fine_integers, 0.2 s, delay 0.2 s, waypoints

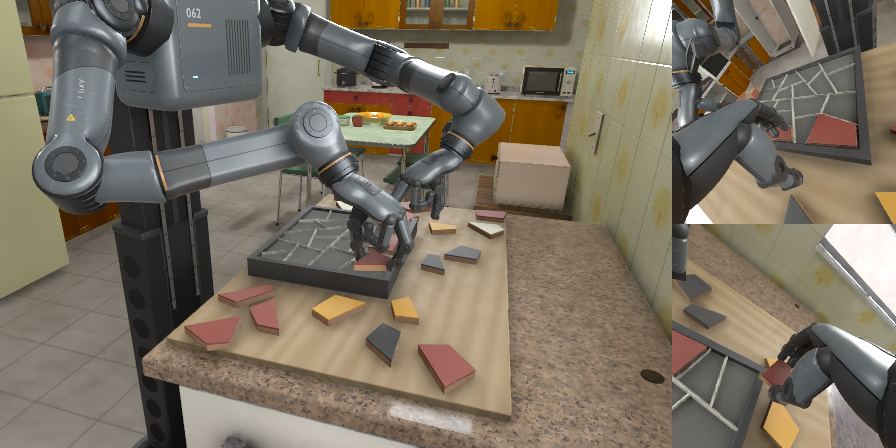R 555 -126 93, 2 0 -100, 99 10 2, 39, tips 17 18 123, 26 74 125, 6 73 124, -13 41 57. L 533 89 93, -2 0 -100, 62 78 -1, 66, tips 16 -5 123, 27 -88 125, 6 -88 125, -13 -40 66. Base. Camera 847 -752 414, -48 80 -36, 86 51 2
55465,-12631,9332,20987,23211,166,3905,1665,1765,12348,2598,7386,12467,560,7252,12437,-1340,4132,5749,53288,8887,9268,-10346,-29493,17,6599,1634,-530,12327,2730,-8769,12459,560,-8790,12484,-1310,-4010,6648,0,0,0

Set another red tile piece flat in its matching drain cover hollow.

44869,-10868,9125,20199,24041,71,2481,1777,3092,12134,2503,6633,12349,560,6706,12271,-1329,4136,5749,56694,6490,9010,-2634,-31243,47,6585,1644,-519,12327,2692,-8770,12454,560,-8811,12486,-1325,-4016,6619,4,0,4
